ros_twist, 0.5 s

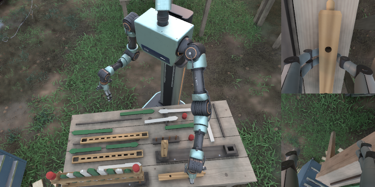R 427 -308 59, 20 -14 -97, -2 99 -14, 126, tips 0 -75 146, 12 74 147, -12 74 147. L 508 564 43, 1 1 -100, 71 70 1, 30, tips 0 23 145, 12 -24 146, -12 -24 146. Base. Camera 825 564 1323, -38 -41 -82, -65 76 -8

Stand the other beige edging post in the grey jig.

right_twist: {linear: {x: 0.000, y: 0.000, z: 0.000}, angular: {x: 0.00, y: 0.00, z: 0.00}}
right_gripper: {position: 0.126}
right_thumb: {thumb_x: 0.000, thumb_y: 0.000, thumb_z: 0.000}
right_index: {index_x: 0.000, index_y: 0.000, index_z: 0.000}
right_middle: {middle_x: 0.000, middle_y: 0.000, middle_z: 0.000}
left_twist: {linear: {x: 0.000, y: 0.000, z: 0.076}, angular: {x: 0.00, y: 0.00, z: 0.00}}
left_gripper: {position: 0.015}
left_thumb: {thumb_x: 0.000, thumb_y: 0.002, thumb_z: 0.002}
left_index: {index_x: 0.000, index_y: -0.002, index_z: 0.002}
left_middle: {middle_x: 0.000, middle_y: -0.004, middle_z: 0.002}
cmd_vel: {linear: {x: 0.000, y: 0.000}, angular: {z: 0.000}}
